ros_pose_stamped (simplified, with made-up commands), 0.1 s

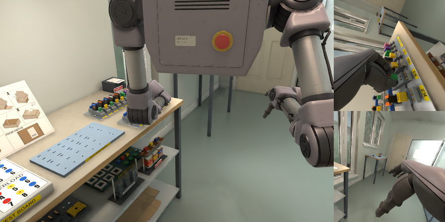R 316 -239 211, 45 38 -81, 89 -17 42, 96, tips 15 -12 123, 26 105 124, 5 106 125, -16 106 122, -40 102 103. L 504 364 71, 12 58 -81, -99 7 -10, 6, tips 16 -28 124, 21 -55 124, 5 -43 113, -11 -40 66, -27 -37 59. Base. Camera -699 -71 655, 87 23 -44, 24 -97 -3
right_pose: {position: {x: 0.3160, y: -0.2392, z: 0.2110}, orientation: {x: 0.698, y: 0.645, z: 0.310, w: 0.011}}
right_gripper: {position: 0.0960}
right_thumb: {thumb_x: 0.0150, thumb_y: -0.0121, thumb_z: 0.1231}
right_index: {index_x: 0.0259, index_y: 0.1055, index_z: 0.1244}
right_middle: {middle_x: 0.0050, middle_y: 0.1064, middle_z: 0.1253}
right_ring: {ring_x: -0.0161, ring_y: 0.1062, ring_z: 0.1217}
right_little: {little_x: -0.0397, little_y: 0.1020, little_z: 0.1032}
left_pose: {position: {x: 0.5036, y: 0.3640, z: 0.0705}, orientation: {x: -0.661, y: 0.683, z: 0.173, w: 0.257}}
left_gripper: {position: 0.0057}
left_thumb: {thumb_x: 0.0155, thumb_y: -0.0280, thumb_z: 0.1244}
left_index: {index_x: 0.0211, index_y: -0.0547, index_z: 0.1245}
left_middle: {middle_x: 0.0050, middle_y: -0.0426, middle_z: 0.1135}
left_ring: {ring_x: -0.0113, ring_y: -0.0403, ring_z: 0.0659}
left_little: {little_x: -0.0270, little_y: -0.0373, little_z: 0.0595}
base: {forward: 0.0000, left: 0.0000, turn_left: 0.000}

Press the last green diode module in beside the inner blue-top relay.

right_pose: {position: {x: 0.3161, y: -0.2393, z: 0.2111}, orientation: {x: 0.698, y: 0.645, z: 0.310, w: 0.011}}
right_index: {index_x: 0.0259, index_y: 0.1054, index_z: 0.1244}
right_ring: {ring_x: -0.0161, ring_y: 0.1062, ring_z: 0.1218}
left_pose: {position: {x: 0.5037, y: 0.3628, z: 0.0669}, orientation: {x: -0.662, y: 0.681, z: 0.183, w: 0.253}}
left_gripper: {position: 0.0000}
left_thumb: {thumb_x: 0.0193, thumb_y: -0.0466, thumb_z: 0.1189}
left_index: {index_x: 0.0201, index_y: -0.0394, index_z: 0.1174}
left_middle: {middle_x: 0.0050, middle_y: -0.0422, middle_z: 0.1130}
left_ring: {ring_x: -0.0113, ring_y: -0.0402, ring_z: 0.0660}
left_little: {little_x: -0.0270, little_y: -0.0373, little_z: 0.0596}
